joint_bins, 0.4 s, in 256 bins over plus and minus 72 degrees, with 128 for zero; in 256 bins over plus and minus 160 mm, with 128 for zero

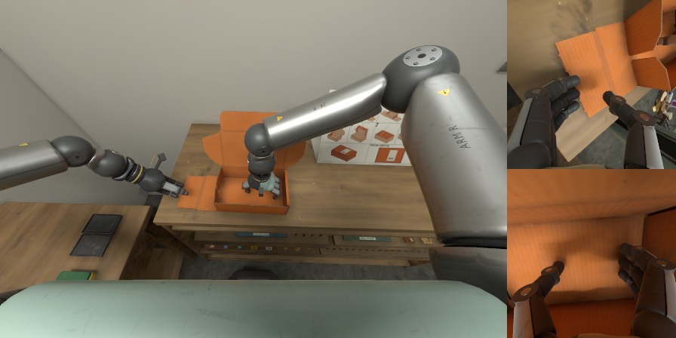R joints 103 10 -118 111 -66 -5 -78, 455 -30 22, 16 -5 -99, -5 -100 4, 84, tips 0 -52 145, 23 50 147, 0 50 147, -23 50 146. L joints 105 77 -125 116 -45 16 -167, 445 278 38, 10 -54 -84, -46 -77 44, 35, tips 0 27 145, 23 -26 147, 0 -26 147, -23 -26 147. Torso joints 738. Base. Head 0 53. Camera 126 3 597, 60 0 -80, 0 -100 0

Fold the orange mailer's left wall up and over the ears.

128 128 128 128 128 128 128 170 128 128 128 128 128 128 128 128 128 128 128 128 128 129 128 129 129 126 128 72 128 128 128 128 128 128 128 128 128 128 128 128 128 128 128 128 128 128
